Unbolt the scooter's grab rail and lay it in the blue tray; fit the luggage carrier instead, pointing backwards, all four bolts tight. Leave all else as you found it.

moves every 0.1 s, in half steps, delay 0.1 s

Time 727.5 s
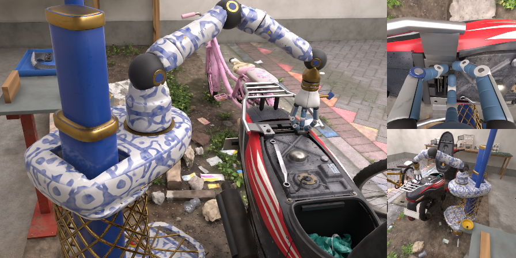C529 R602664553500600500473500404016t500484645i516501644m486509645e529570564

R500478500t500499501i501503501m499500501
R500472500500498500500t500498501i501506501
R496470501500486500500t500498501i500506502m498500501
R490470504500470497500t500499501i499505502m499500501
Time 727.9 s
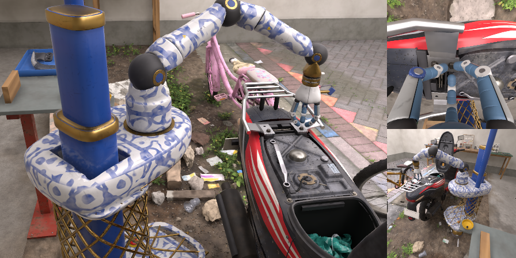C529 R602659553500600500477500403019t500483645i516506645m485509646e527566563

R480456507502462493500t500501500i496501499m503498499
R472438511504460489500t500500501i499502501m500500501
R456428517504458480500i500501500e426416498
R439426521505458475500
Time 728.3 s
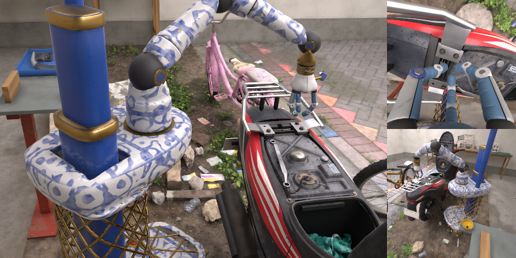C529 R596647555509600504507503400019t500482647i515509646m485509647e516552562

R421438528505456472500
R411458532506456474500
R403478544505454475500
R397490555503452473500
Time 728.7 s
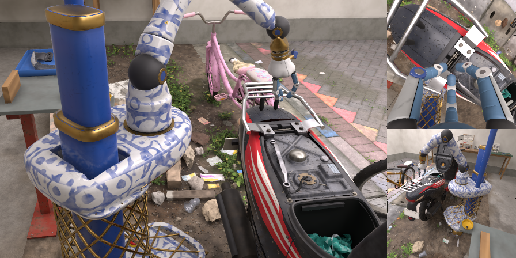C529 R577637563527595514541502409020t500482647i515509646m485509647e493532553

R402494564503454476500
R407494573504452478500
R413494580503452479500
R417492585503452482500
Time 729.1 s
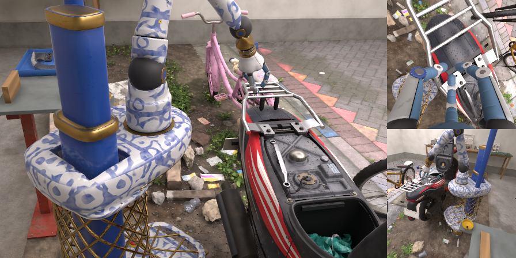C529 R557636579537589528570493429020t500482647i515509646m485509647e481523539

R416492586498450486500
R415492585494450490500
R411492580493450492500
R408492574493450492500
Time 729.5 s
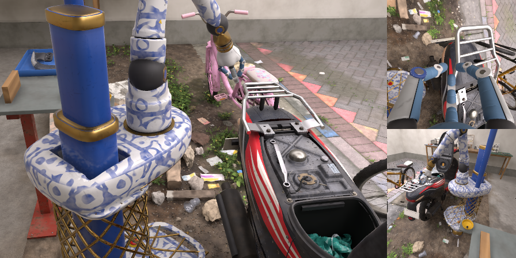C529 R539634598533587538590483460020t500482647i515509646m485509647e476522537

R403494568492450491500
R398494565494450490500
R397496558495450491500
R393496550495448491500
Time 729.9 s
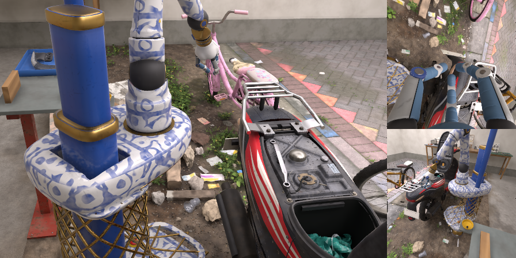C529 R517633612524586544597475497020t500482647i515509646m485509647e471521537

R388498544494448490500
R387498537495450488500
R383500530496450490500
R381500524496448490500
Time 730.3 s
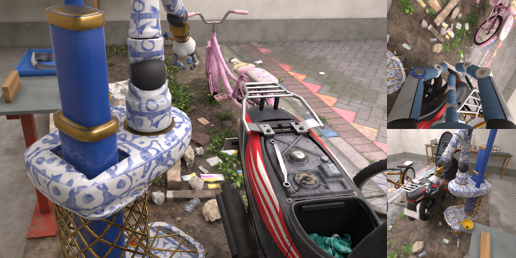C529 R492634621514587548588467534020t500482647i515509646m485509647e465521537

R381502516498450489500
R382502510498450489500
R381502503492450491500
R378504497488450492500
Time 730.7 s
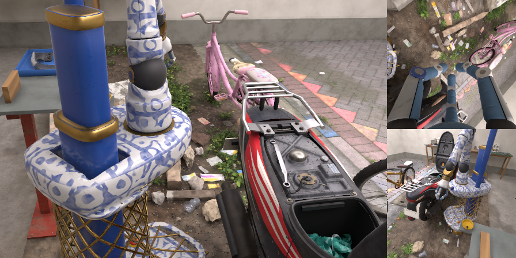C529 R466634624504588548566462565020t500482647i515509646m485509647e460522537

R380506493482452492500
R380506490479452491500e465510515
R382506492477452491500
R383508496474452491500
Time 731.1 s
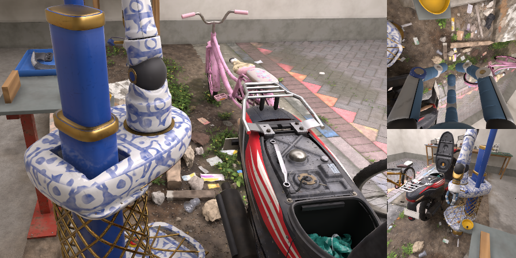C529 R439636622495594534535469589020t500482647i515509646m485509647e452524540

R391516502474452491500
R399524508474454488500
R414538514474456488500
R429550516472456490500
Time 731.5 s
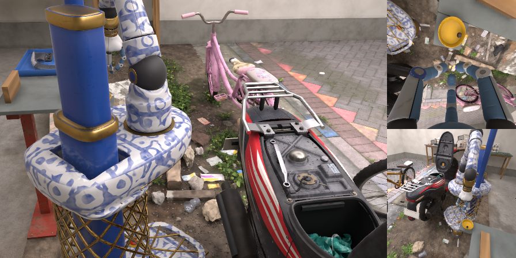C529 R417641623497599513499486599020t500482647i515509646m485509647e441532552

R446564517477456491500
R458572515485458495500
R468568512493460498500
R474556509497464500500
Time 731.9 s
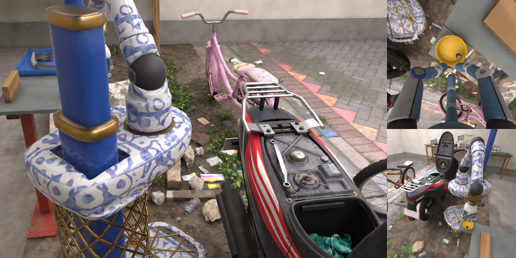C529 R407657626501600500464501593020t500482647i515509646m485509647e434545566

R481540506501478502500
R488526505
R496512501
R498504501500500500500
